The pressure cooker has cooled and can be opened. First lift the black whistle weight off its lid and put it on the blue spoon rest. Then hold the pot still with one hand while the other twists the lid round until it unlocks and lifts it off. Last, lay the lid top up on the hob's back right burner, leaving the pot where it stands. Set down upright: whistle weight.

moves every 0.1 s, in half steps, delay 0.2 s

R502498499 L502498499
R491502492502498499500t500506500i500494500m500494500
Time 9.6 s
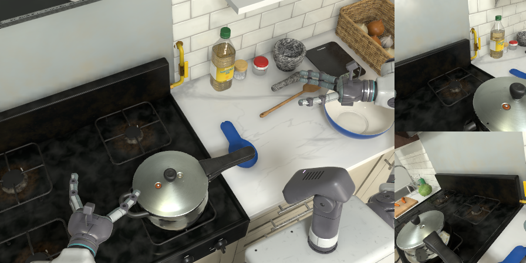C553 R579711443403516518522530593126t500425646i512574647m488574647e688779438 L450718368511522597598515485126t500575645i512426647m488426647e450796290

R470510483503494495500t500512500i500489500m500489500
R469510482503492492500t500511500i500489500m500489500
R487502490502496496500t500509499i500490499m500490499
Rt500507500i500489500m500489500 L503496497
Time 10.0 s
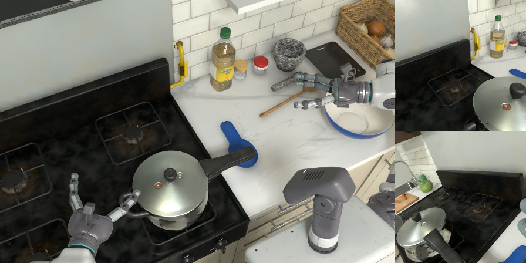C553 R574713440403519515520527594111t500436646i512563647m488563647e685777440 L450718368511522597598515485126t500575645i512426647m488426647e450796290

Rt500506500i500489500m500489500
Rt500506500i500488500m500488500
R502498499t500506500i500489500m500489500
Rt500507500i500489500m500489500
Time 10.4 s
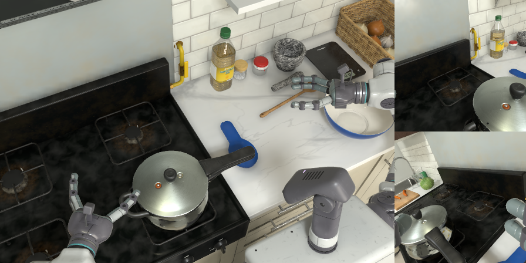C553 R574713440403519515520527594086t500445646i512548647m488548647e685777440 L450718368511522597598515485126t500575645i512426647m488426647e450796290

Rt500508500i500488500m500488500
R500496497500498500500t500509500i500489500m500489500
R495496494500496500500t500509500i500495500m500495500
R487494490500492500500t500509500i500497500m500497500
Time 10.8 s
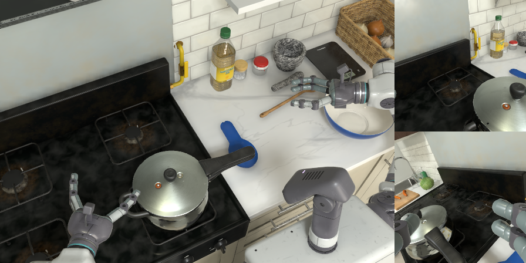C553 R574713440403520514519527594067t500453646i512536647m488536647e685777441 L450718368511522597598515485126t500575645i512426647m488426647e450796290

R477492485498488501500t500509500e480496514
R468490480498484501500t500503499i500495499m500495499e476492518
R461488476500480500500t500501500i500499500m500499500e467488523
R453488469500478500500t500502500i500499500m500499500e460486527
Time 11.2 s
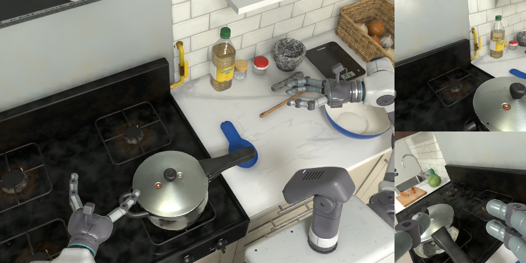C553 R568712437402519506511528595053t500463646i512533647m488533647e680775444 L450718368511522597598515485126t500575645i512426647m488426647e450796290

R445488463500474500500t500511498i500494499m500494499e454480529
R438490455500472497500t500503500i500501500m500501500e447474530
R432492451502472496500e441466529
R426492445503472495500e440458528
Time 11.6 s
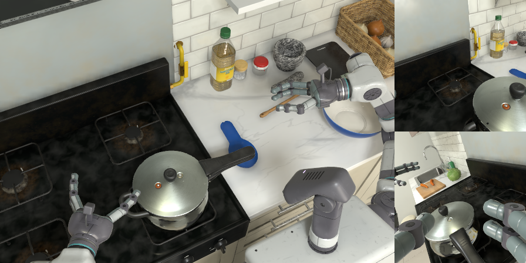C553 R554710427404521485491528596045t500468645i512530646m488530646e670770449 L450718368511522597598515485126t500575645i512426647m488426647e450796290

R421500438503472492500e437452525
R417504434505472490500e436442520
R417512431507474489500e436436515
R419520433510478487500e437434509
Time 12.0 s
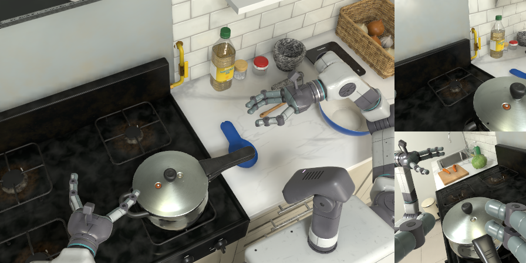C553 R539710415410528468475526593050t500466646i512533647m488533647e656759454 L450718368511522597598515485126t500575645i512426647m488426647e450796290

R419528435511480485500e436428502
R421538441513484484500e439422494
R424546451514488483500e443424488
R431550462514492483500e450424482
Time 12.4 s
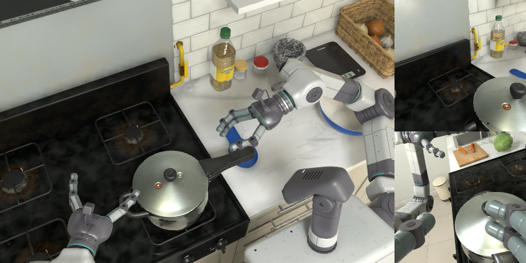C553 R521718400419541457463522590050t500466646i512533647m488533647e643742454 L450718368511522597598515485126t500575645i512426647m488426647e450796290

R435554474517496483500e454424476
R444552487518500484500e458430473
R453552498518502487500e466434469
R460546508518504487500e470440468
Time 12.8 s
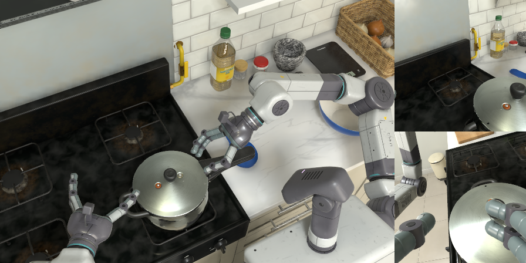C553 R505732394428558461462514592050t500466646i512533647m488533647e633726449 L450718368511522597598515485126t500575645i512426647m488426647e450796290

R463542516519504489500e470446468
R470534520516506491500e474454470
R480526520513506494500e481460472
R487520519512506495500e485470476
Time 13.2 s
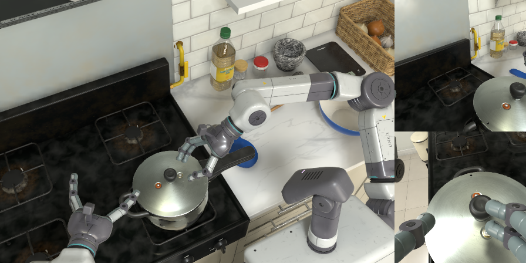C553 R497741398432567472466505594050t500466646i512533647m488533647e627713442 L450718368511522597598515485126t500575645i512426647m488426647e450796290

R490512516510504497500e486480483
R495506512507504496500e488488489
R500502506e493494495
Re497500500
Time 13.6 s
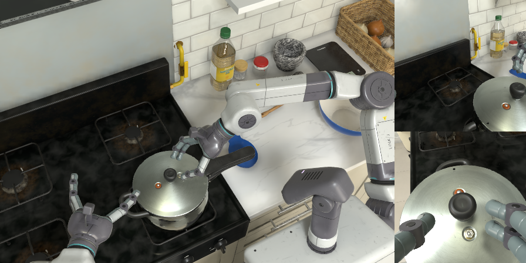C553 R494744401433571478469500595050t500466646i512533647m488533647e625708437 L450718368511522597598515485126t500575645i512426647m488426647e449796290

hold
hold
hold
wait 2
R506494498
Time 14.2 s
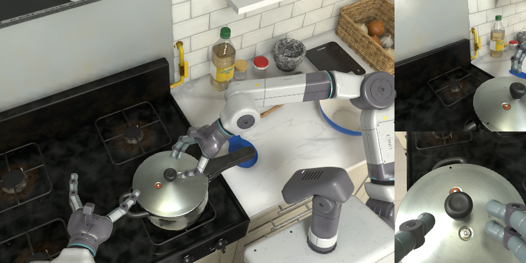C553 R494744401433571478469500595050t500466646i512533647m488533647e625708437 L450718368511522597598515485126t500575645i512426647m488426647e450796290

R507494496
hold
hold
hold
R490512495t500503500i500497500m500497500
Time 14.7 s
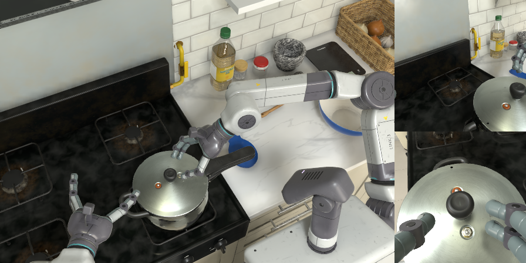C553 R495744401433571478469500595050t500466646i512533647m488533647e626707437 L450718368511522597598515485126t500575645i512426647m488426647e450796290

R479528491t500505499
R477532491t500502500i500498500m500498500
R479528491t500505499i500496499m500496499
R485522495t500499500i500499500m500499500
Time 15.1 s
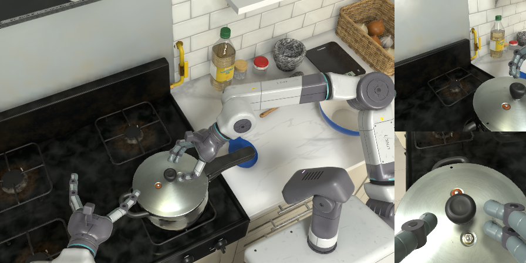C553 R491749399433571478469500595044t500469645i512531647m488531647e621709437 L450718368511522597598515485126t500575645i512426647m488426647e450796290

R490516495t500499500
R496508495
hold
R503496500
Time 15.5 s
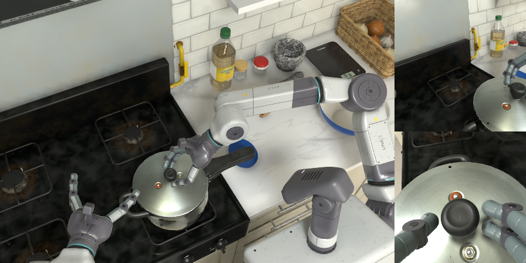C553 R488753398433571478469500595043t500469645i512530646m488530646e618710437 L450718368511522597598515485126t500575645i512426647m488426647e450796290

Rt500502500i500497500m500497500
Rt500508500i500492500m500492500
Rt500511500i500489500m500489500
Rt500502500i500498500m500498500
Rt500505498i500495498m500496498
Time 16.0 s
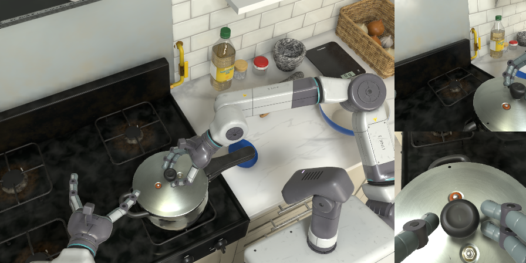C553 R488753399433571478469500595032t500475645i512524647m488523647e618710437 L450718368511522597598515485126t500575645i512426647m488426647e450796290

Rt500511495i500490496m500493497
Rt500514495i500488496m500491497
Rt500515495i500487496m500490497
hold
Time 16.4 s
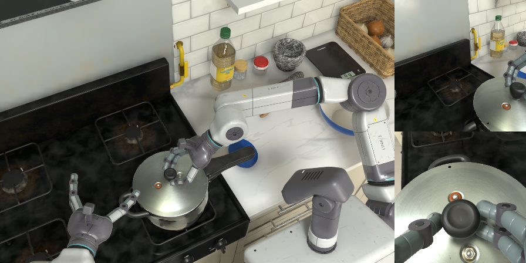C553 R488753398433571478469500595029t500476644i512523646m488521645e618710437 L450718368511522597598515485126t500575645i512426647m488426647e450796290

hold
hold
R504480499
R504464499
R506446500e501488492
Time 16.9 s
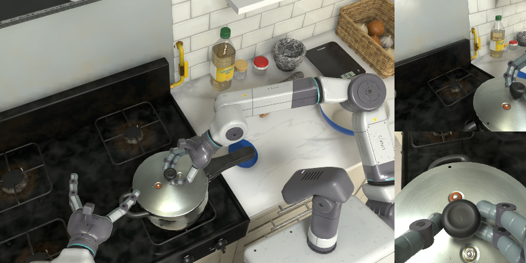C553 R488752398433571478469500595028t500477644i512523646m488521645e618710437 L450718368511522597598515485126t500575645i512426647m488426647e450796290

R512438505e508486491
R535450525501504502500e531490500
R559472547500508500500e559498510
R575490560500512500500
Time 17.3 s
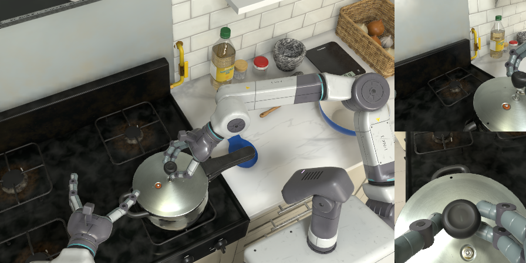C553 R491741401433571479471500596028t500477644i512523646m488521645e622707436 L450718368512522597598515485126t500575645i512426647m488426647e450796290

R580504563500516500500
R581510565500518500500
R580508563500516500500e579512503
R580508563500516500500
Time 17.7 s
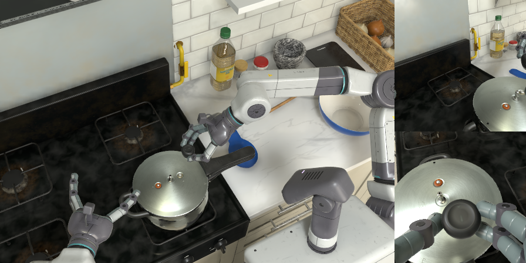C553 R506741416430570487481500598028t500477644i512523646m488521645e640708439 L450718368512522597598515485126t500575645i512426647m488426647e450796290

R580510563500518500500
R580510563502518499500
R579514562500516497500e569522494
R576524561499516498500e567526493
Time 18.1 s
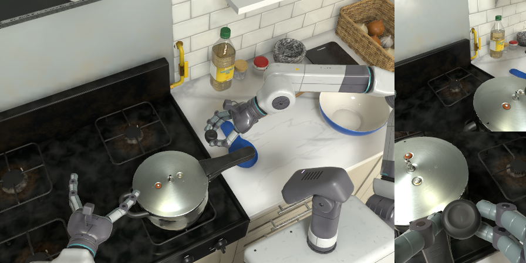C553 R523744430429570496494500600028t500477644i512523646m488521645e658712439 L450718368511522597598515485126t500575645i512426647m488426647e449796290

R572536557500516500500e562530492
R563556549502516499500e553532494
R552572540502516499500e541542502
R536586527500518500500e526544509
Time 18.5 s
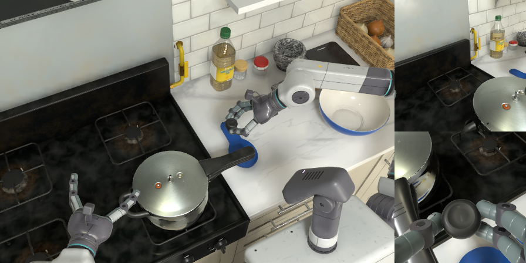C553 R537753444429570504506500600028t500477644i512523646m488521645e673718437 L450718368512522597598515485126t500575645i512426647m488426647e450796290

R524594519500518500500e515532508
R516594510500512500500e504520507
R512592505500506500500e498518510
R511580504
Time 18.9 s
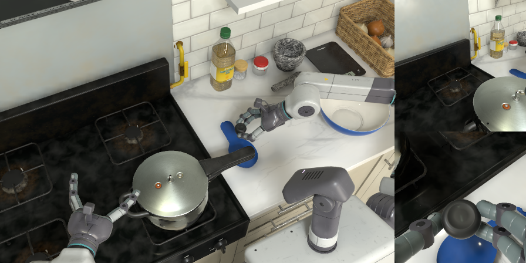C553 R543773449430570512518500598028t500477644i512523646m488521645e678726439 L450718368512522597598515485126t500575645i512426647m488426647e449796290

R510570502
R507552502
R504532502
R504514499
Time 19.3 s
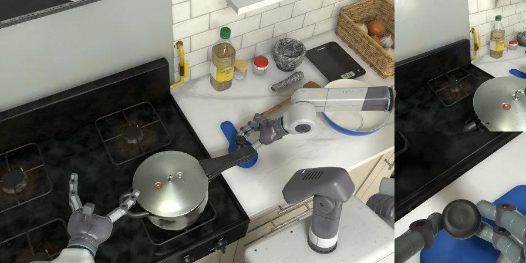C553 R544788450430570513519500598028t500477644i512523646m488521645e678730441 L450718368511522597598515485126t500575645i512426647m488426647e450796290

hold
hold
hold
R502508499
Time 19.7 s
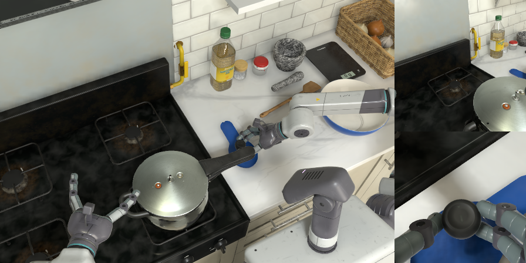C553 R544791450430570513519500598028t500477644i512523646m488521645e677731441 L450718368511522597598515485126t500575645i512426647m488426647e450796290

R502518499
R502520499e492514509
R502516499e495518510
R503510497500502500500e495512507
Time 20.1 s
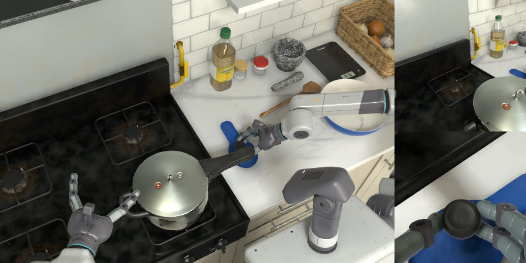C553 R544794450430571513518500598028t500477644i512523646m488521645e677732442 L450718368511522597598515485126t500575645i512426647m488426647e450796290

R503508497t500510497i500490497m500493498
R502502499500500500500t500504499i500497499m500498499
Rt500499500i500501500m500501500
Rt500499500i500501500m500501500
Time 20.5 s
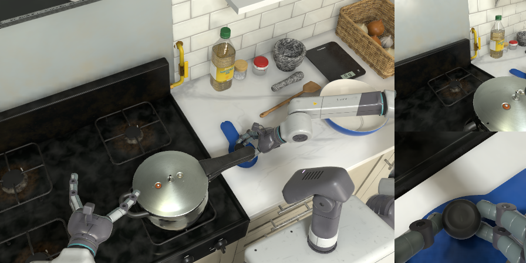C553 R544797450430570514519500598028t500477644i512523646m488521645e676734443 L450718368511522597598515485126t500575645i512426647m488426647e449796290

Rt500498500i500502500m500502500
Rt500498500i500502500m500503500
Rt500494500i500506500m500507500
Rt500493500i500507500m500509501
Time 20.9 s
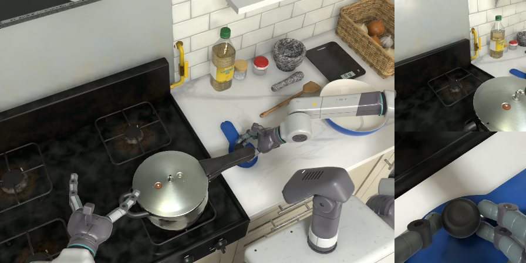C553 R544797450431571513519500598034t500474645i512526646m488523645e676734443 L450718368511522597598515485126t500575645i512426647m488426647e450796290

hold
Rt500497501m500505501
hold
hold
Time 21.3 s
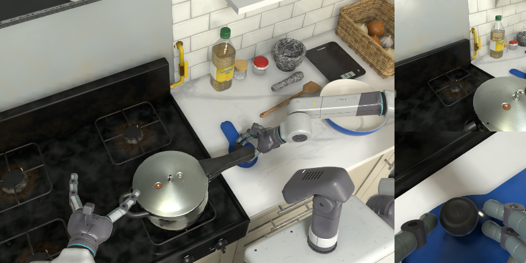C553 R544797450431571513519500598048t500467645i512533646m488532646e676734443 L450718368511522597598515485126t500575645i512426647m488426647e450796290

R510476497t500497500i500503500m500503500 L501514502496508501500t500497500i500503500m500503500
R517452496t500496500m500504500 L497534505490516503500t500492500i500509500m500509500
R519428494498496504500t500497500m500503500 L494548508485522505500t500488500i500512500m500512500
R518412493494492508500 L494554508484526503500t500492500i500505500m500505500
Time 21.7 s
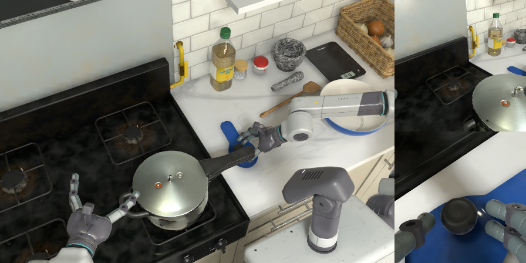C553 R546790449430570513519500598054t500464646i512535646m488535647e679734441 L449724369519527594596516476120t500569646i512433647m488433647e450797291

R512400492489484512500e528518487 L494556508484528503500t500493502i500505501m500505501
R501396489487478519500e522518492 L492558509483528504500t500503500i500501500m500501500
R493394485483476523500 L491558511483526504500t500500499i500503499m500503499
R486398478483476523500 L492556509484526506500t500499498i500502499m500502499
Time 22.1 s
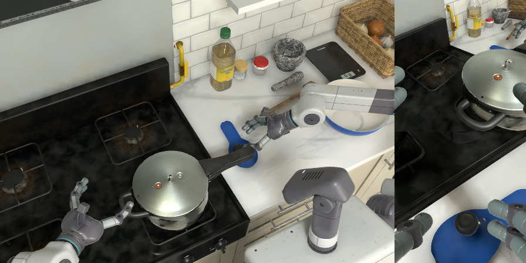C553 R547772447424565501508508599055t500463646i512535646m488536647e686737438 L447736370535538586590514458108t500563647i512438647m488438647e451799291

R473412462483476523500 L493558511484528506500t500496500i500502500m500502500
R459432443484474524500 L493558511483528504500t500483502i500512502m500512502e494478481
R445464426484474524500 L498558513483526504500t500499500i500499500m500499500e492468470
R440492417484476521500 L505556515483526504500i500497499m500497499e490468479
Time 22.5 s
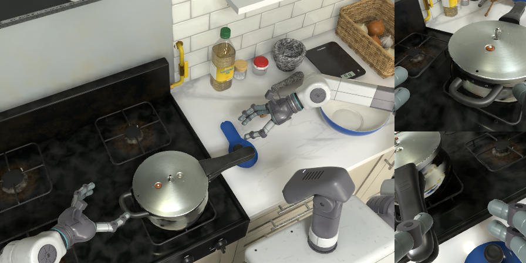C553 R540752437416548476485522596055t500463646i512535646m488536647e683740441 L445751373551550570577509437092t500554647i512445648m488445648e451797289

R441512419484478521500 L514554520483526504500
R449518428486480520500e452540533 L521544522484524506500
R463516445490488513500 L525532520487520503500
R476508460 L523518515491514502500
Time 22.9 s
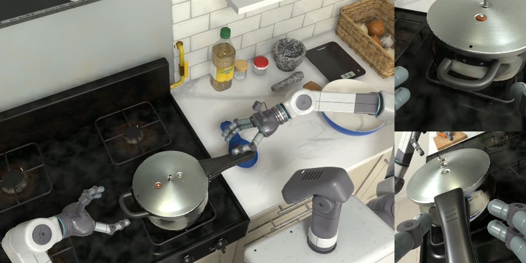C553 R529754422416535459468529590055t500463646i512535646m488536647e672746448 L448762377561559554565503424104t500561646i512440646m488440646e449791286

R491502477 L515508505497508503500
L507500499498502501500
L504496499
L503496500500500500500
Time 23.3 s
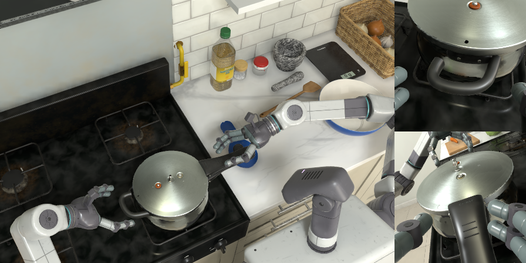C553 R526755416416532457466529589055t500463646i512535646m488536647e669747450 L450765379564561547559500419104t500561645i512440646m488440646e447788286

hold
L503496497
R502500499 L506498498
R500512497500498500500 L514506504
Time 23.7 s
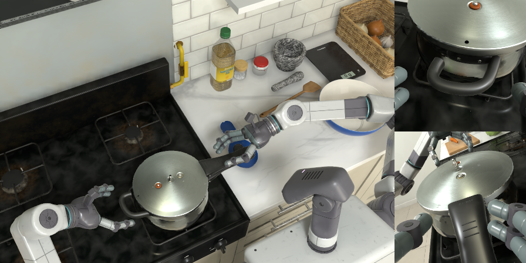C553 R526755416416532457466529589055t500463646i512535646m488536647e669747450 L450765379564561547559500419104t500561645i512440646m488440646e447788286

R499524496 L522512510
R497528497 L523516512
R497528497 L523516512
R499526496 L523514509
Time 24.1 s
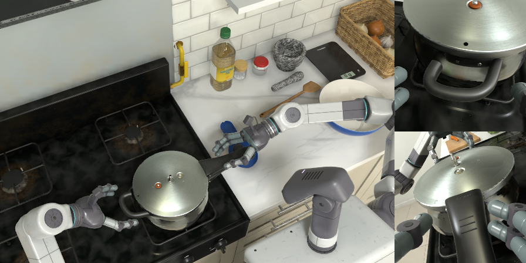C553 R525760416416532456465530589055t500463646i512535646m488536647e668750450 L454767381564561547559500419104t500561645i512440646m488440646e448790287

R500522497 L519510507
R500516497 L516508507
R500512497 L514506504
R502506496 L508502501
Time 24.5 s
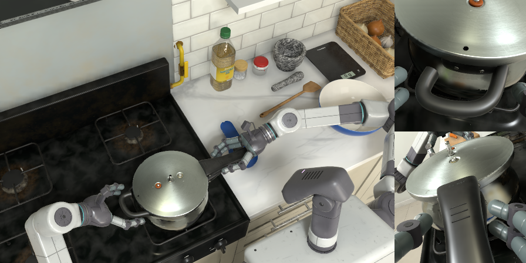C553 R524765416416532456465529589056t500463646i512535646m488537647e667752451 L458771383564561547559500419104t500561645i512440646m488440646e449792287

R503500497
Rm500498500
Rt500503500i500498500m500499500 Lt500495500i500504500m500504500
Rt500509500i500492500m500499500 Lt500490500i500509500m500509500
Rt500512500i500488500m500499500 Lt500488500i500513500m500513500
Rt500512500i500488500m500499500 Lt500494500i500513500m500513500
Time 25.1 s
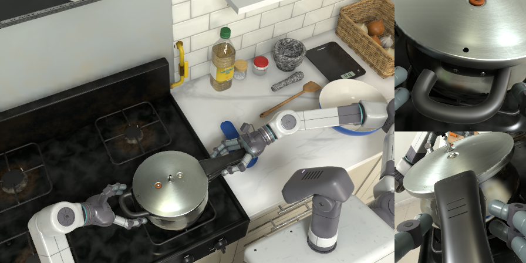C553 R524766415416532456465529589054t500465646i512535646m488537647e667753451 L458771383564561547559500419099t500558645i512442646m488442646e449793287

Rt500509500i500488500m500500499 Lt500505500i500513500m500506500
Rt500511497i500492498m500490499 Lt500498501i500503501
Rt500522491i500484494m500481496 Lt500482500i500510500m500514500
Rt500531485i500476491m500474494 Lt500467498i500518499m500522499
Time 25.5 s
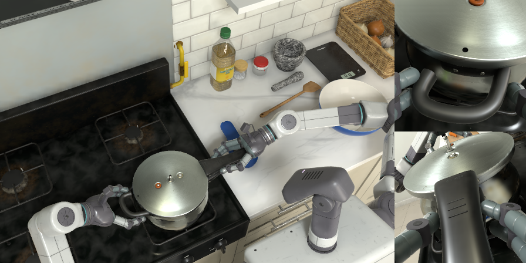C553 R524766416416532456465530589043t500473647i512528648m488537646e667753451 L458771384564561547559500419088t500557646i512454646m488450646e449793287

Lt500466497i500522498m500525499
Rt500531486i500474491m500474494 L504498499t500463494i500527496m500530496
Lm500531496
Li500527496
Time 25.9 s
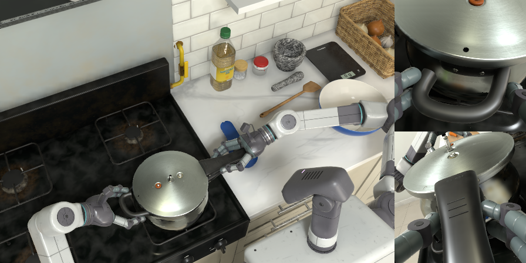C553 R524766416416532456465529589040t500474645i512527647m488534646e667753451 L458771383564561546559500419083t500552646i512454647m488451646e449792287

hold
R503498497
R501498502498498501500
R501498504498492501500 L504498499500502500500
R498498507498484501500 L504498499500504500500
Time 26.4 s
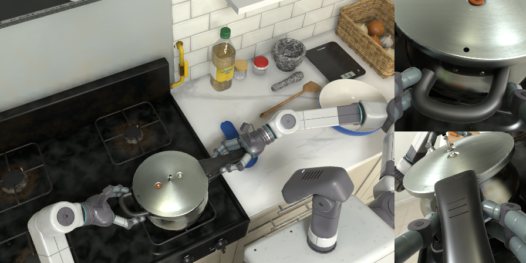C553 R524766416417532454463529588038t500475645i512528647m488532646e667754451 L458771383564561546558500419083t500552645i512454646m488451646e449793287

R496496511500480500500i500473490m500480495 L504498499498506501500
R495498512500480500500i500472490m500484496e469512510
R495498515498480501500t500530486i500471490m500488497e467510510 L506498500500504500500
R492498518498480501500m500493499
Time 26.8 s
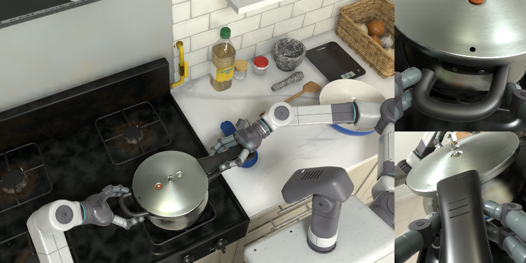C553 R522766419424532444452529582033t500475645i512529646m488522644e662757453 L458771383565562544556500417081t500551645i512454646m488451646e448791287

R490498522501480502500i500470490m500497500
R485498523501480502500
R484500524500480500500t500529487i500472492m500493498
R483500523500480500500 L504498502500500500500
